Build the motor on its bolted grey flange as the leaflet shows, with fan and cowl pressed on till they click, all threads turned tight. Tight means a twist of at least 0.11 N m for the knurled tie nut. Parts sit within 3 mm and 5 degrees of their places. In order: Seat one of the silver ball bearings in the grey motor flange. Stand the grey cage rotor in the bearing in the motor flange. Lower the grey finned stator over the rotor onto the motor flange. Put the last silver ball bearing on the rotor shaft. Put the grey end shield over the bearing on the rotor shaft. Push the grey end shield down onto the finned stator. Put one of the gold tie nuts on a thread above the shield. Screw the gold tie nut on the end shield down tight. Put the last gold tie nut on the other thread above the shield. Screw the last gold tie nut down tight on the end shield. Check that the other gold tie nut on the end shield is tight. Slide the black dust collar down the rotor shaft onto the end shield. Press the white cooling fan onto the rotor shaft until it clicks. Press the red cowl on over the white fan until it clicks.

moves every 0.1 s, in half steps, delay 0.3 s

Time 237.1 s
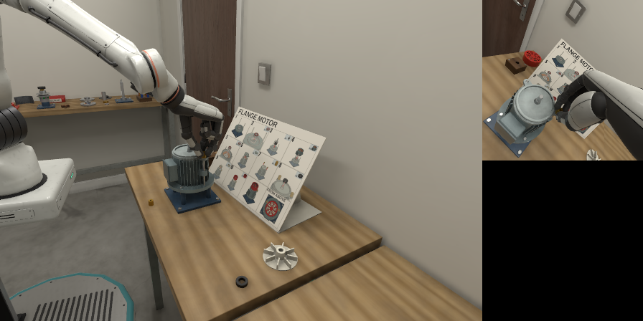C524 R471578445507599508572489569001t518555675i534577677m509579678r486561579l469559572e355472427

R500498500499510498500
R502498499499510498500
R502498499500510500500
R502498499500512500500
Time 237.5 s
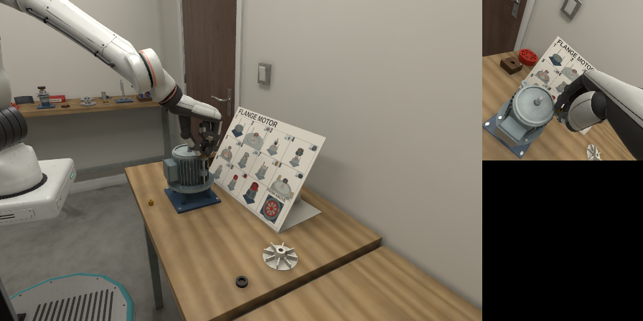C524 R471578445508599507576489564001t516556675i534576676m508579678r486561579l469559572e353471428

R502498499500520500500
R500498500498526501500
R500498500497528499500
R502498499499528498500
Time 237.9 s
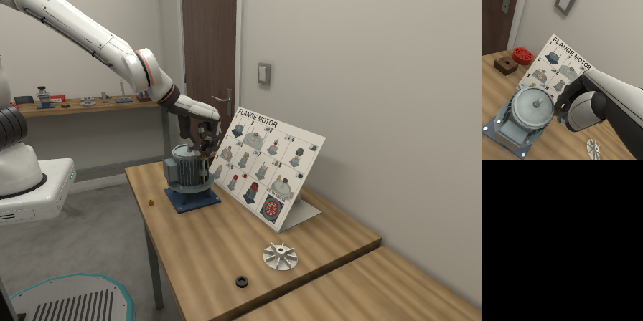C524 R471578446508599507582489557000t515556675i534576676m508579678r486561579l469559572e350471428

R501498497500522500500
R501496497500514500500
hold
R501496497499504498500
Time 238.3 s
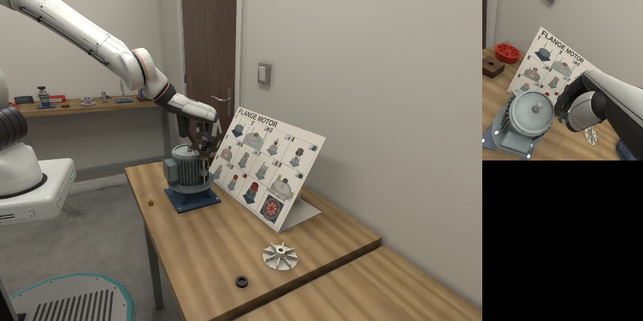C524 R471579446509599505590490542000t514556674i533575676m508580678r486561579l469559572e346470429

hold
R501496497500502500500
hold
R503498497500502500500
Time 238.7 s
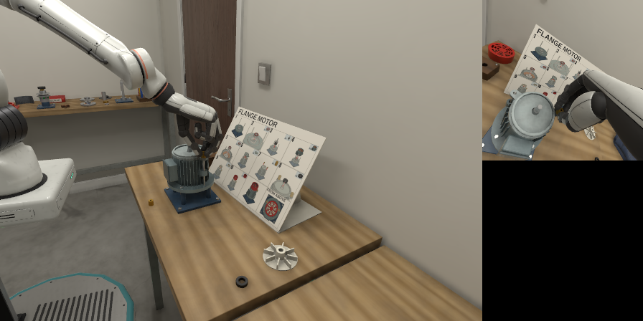C524 R471579446510599504593489536000t514556674i533575676m508580678r486561579l469559572e344470430

Rt512523492i498493498m500484493
hold
hold
R501498497
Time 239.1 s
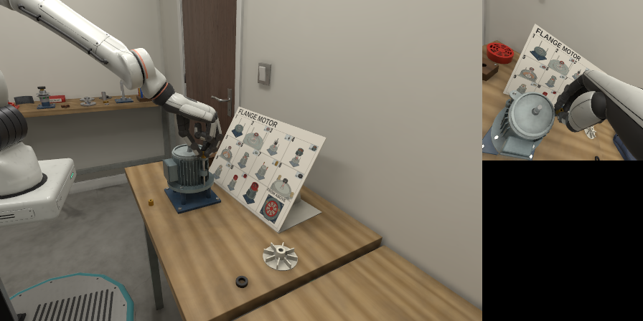C524 R471579446510599504593489534000t514556674i534575676m508580678r486561579l469559572e344470430

hold
R500500500
hold
hold
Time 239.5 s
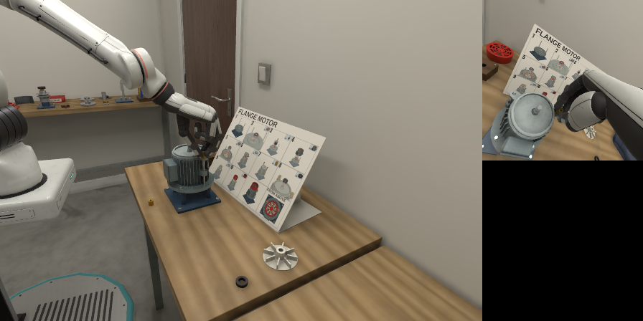C524 R471578446510599504593489534000t515556675i534575676m508579679r486561579l469559572e344470430

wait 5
Rt509518494i498495498m500488495
Rt503506498i499498499m500496498
Rt500499500i500501500m500501500
Rt500499500m500501500
Rt501499500i500502500m500502500
Rt501498500i500503500m500502500
Rt502494500i500507500m500507500r500499502l500499502
Rt505491501i500510501m501508499
R497498499t505494501i500511501m501506499r500497508l501497507
Rt504497501i500505501m501502499r500498505l501499505
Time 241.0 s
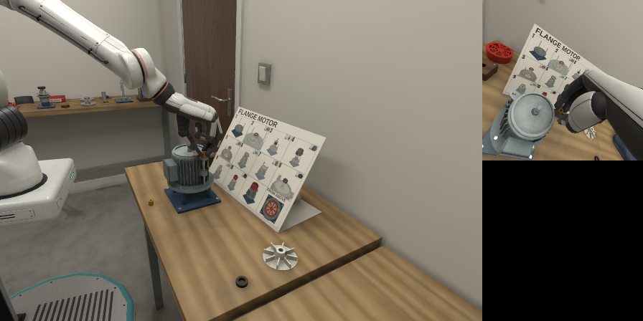C524 R471579446510599504593489534007t515552675i534578676m508582679r486561579l469559572e344470430

Rm500499500r500496506l502497505
Rt502500500m500499500r500497505l501498504
R500498500500498500500l501498504
R499496498500484500500r500500503
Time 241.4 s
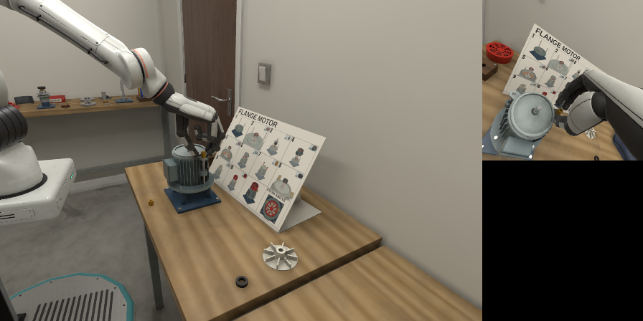C524 R471578446510599504593489534022t520545676i534589678m509589678r486558586l469557579e344470430

R501492496500470500500t502500500r500501502l500501502
R502494495500464500500t500500501r500501502
R501496497500462500500l500501501
R501498497500462500500r500501502
